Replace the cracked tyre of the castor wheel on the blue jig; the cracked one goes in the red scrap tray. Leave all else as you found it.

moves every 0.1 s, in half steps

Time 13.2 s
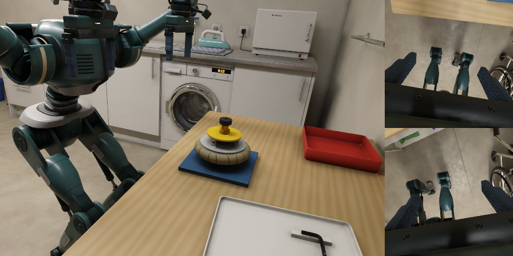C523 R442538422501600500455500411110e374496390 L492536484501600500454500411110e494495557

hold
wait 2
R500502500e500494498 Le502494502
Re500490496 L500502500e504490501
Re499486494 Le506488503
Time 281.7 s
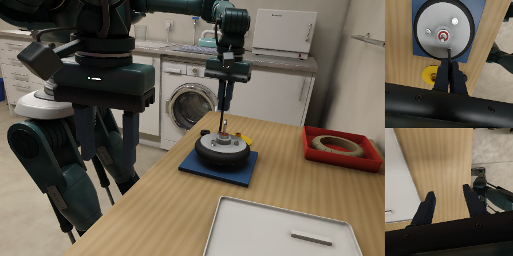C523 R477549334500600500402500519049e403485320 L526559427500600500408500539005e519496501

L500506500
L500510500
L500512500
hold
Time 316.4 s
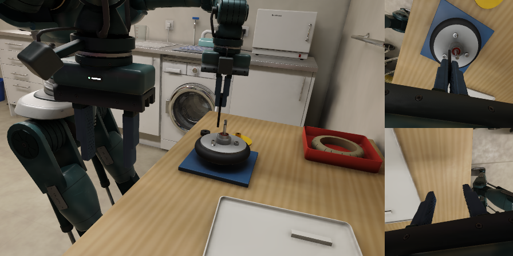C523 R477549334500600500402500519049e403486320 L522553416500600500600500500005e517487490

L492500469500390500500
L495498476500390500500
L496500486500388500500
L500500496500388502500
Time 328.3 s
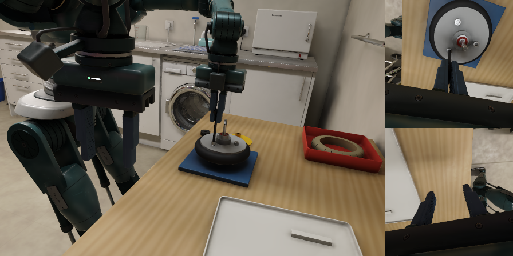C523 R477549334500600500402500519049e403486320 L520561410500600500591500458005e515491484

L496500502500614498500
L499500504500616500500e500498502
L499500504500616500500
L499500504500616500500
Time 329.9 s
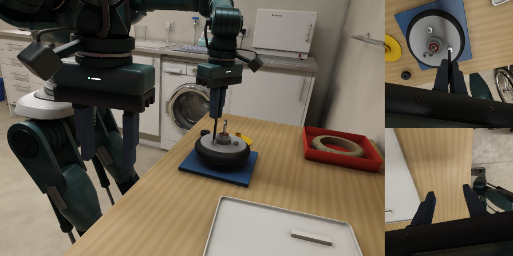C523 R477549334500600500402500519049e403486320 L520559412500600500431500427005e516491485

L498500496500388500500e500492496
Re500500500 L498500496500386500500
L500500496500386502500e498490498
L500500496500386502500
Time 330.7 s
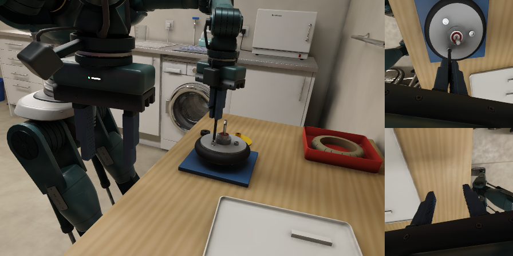C523 R477549334500600500402500519049e403487320 L520559410500600500582500443005e515488484

L504500498502386502500
L504500500500384500500
L504500501500384500500
L504500501500384500500
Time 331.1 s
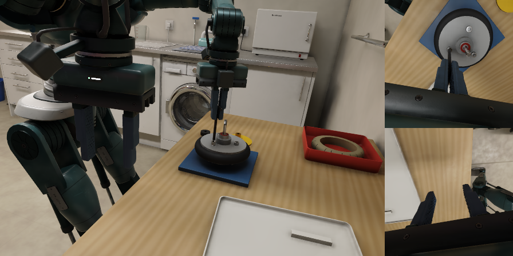C523 R476549334500600500402500519049e403487320 L521560410500600500596500526005e515487483

L504500501502384500500
L502500502502386502500
L502500504500386500500
L502500504500386500500
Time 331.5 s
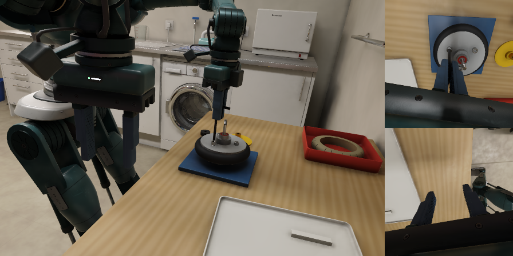C523 R476549334500600500402500519049e403487320 L521560411500600500542500591005e515486483

L500498504500384502500
L500498504502384502500
L499500504502386500500
L498500502500390500500
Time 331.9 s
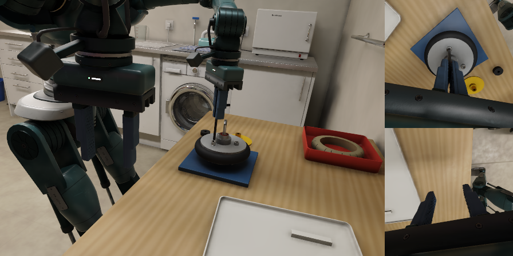C523 R477549334500600500402500519049e403487320 L521559412500600500458500591005e515483483

L498500502500406500500
L498500502502430502500
L498500500500460502500
L500500500500482500500
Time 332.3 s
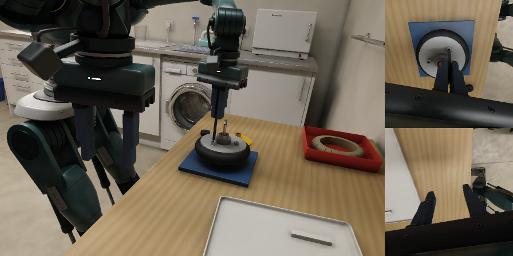C523 R477549334500600500402500519049e403487320 L521559412500600500418499558005e514482483

hold
hold
L500502500500500500500
L500506500
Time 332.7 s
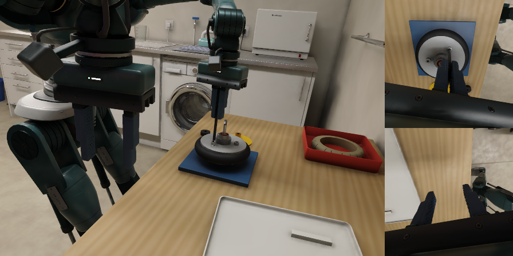C523 R476549334500600500402500519049e403487320 L521560412500600500416500554005e514481483

L500510500
L500512500
L500508500
hold
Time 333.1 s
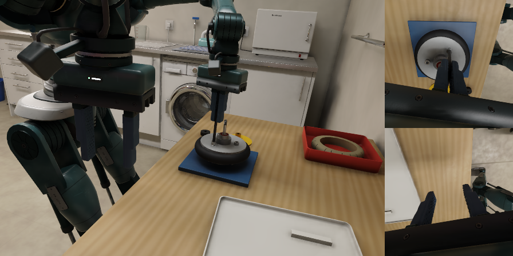C523 R477549334500600500402500519049e403487320 L521562412500600500416500554005e514483482

hold
L500500500500526500500
L500500498500556498500
L502500498500584498500
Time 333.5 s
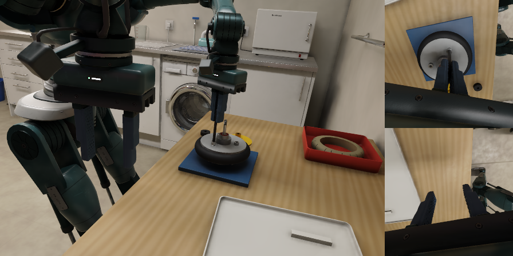C523 R477549334500600500402500519049e403487320 L521562412501600500434500575005e514483482

L502500498498604500500
L501500496498614500500
L500500496500614500500
L500500496500614500500
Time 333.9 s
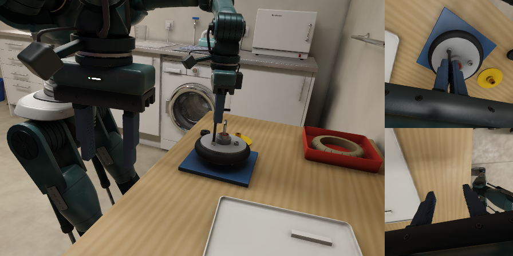C523 R477549334500600500402500519049e403487320 L521562411500600500502500600005e515486483

L498500496498616500500
L498500498498616500500
L496500499498616500500
L496500499500616500500
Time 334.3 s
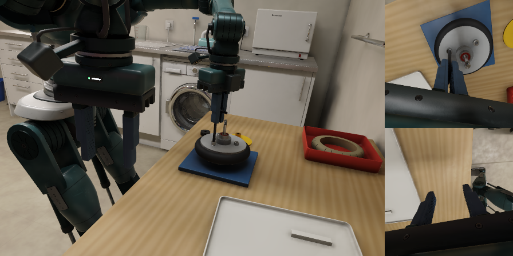C523 R477549334500600500402500519049e403487320 L521562410500600500584500554005e515489483

L496500499500616500500
L496500500500616500500
L496500500498616500500
L496500502498616500500
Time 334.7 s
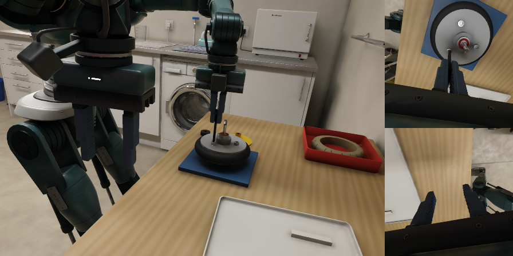C523 R477549334500600500402500519049e403487320 L520562410500600500598500480005e515491483

L496500502500616500500e500500502
L496500502500616500500
L497500504500616500500
L499500504500614500500
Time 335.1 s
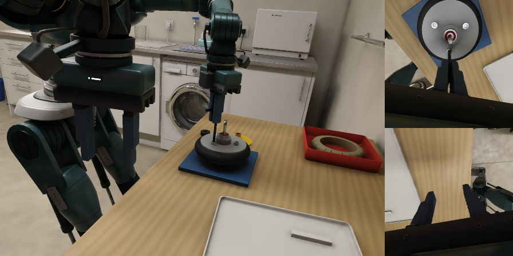C523 R477549334500600500402500519049e403487320 L519562411500600500537500407005e516491484

L499500504500614500500
L500500504500616500500
L500500504500616500500
L500500504500616500500
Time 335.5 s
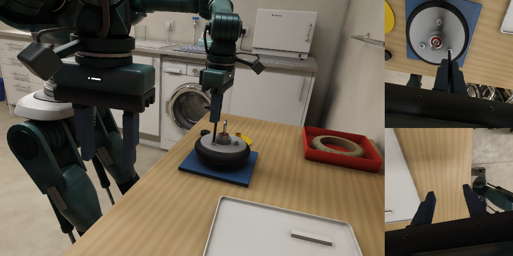C523 R477549334500600500402500519049e403487320 L519562412500600500453500412005e516493485

L502500504500612500500
L502500504500594500500
L502498502500570500500
L500492502500534500500
